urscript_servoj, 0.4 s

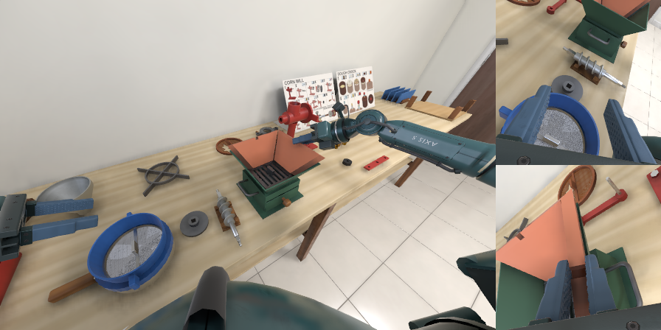R joints 75 70 -77 98 -72 38 9, 569 -272 190, 59 58 -56, 32 -81 -50, 16. L joints -18 53 38 134 -74 73 -23, 348 259 223, 45 -74 -50, -80 -58 14, 56. Torso joints 360. Base. Head -10 40. Camera 113 -14 498, 75 -13 -64, -17 -98 0
servoj([1.3139, 1.2238, -1.3418, 1.7123, -1.2496, 0.6567, 0.1498]) # right
rq_move(218) # right
servoj([-0.3065, 0.9321, 0.6567, 2.3395, -1.2892, 1.2772, -0.4016]) # left
rq_move(125) # left
set_torso([0.360])
set_base([0.000, 0.000, 0.0000])
set_head([-0.1734, 0.6994])

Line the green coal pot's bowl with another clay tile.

servoj([1.3040, 1.2255, -1.3402, 1.7101, -1.2415, 0.6494, 0.1299]) # right
rq_move(255) # right
servoj([-0.3054, 0.9336, 0.6551, 2.3400, -1.2898, 1.2760, -0.3999]) # left
set_base([0.000, 0.000, 0.0002])
set_head([-0.1558, 0.6994])
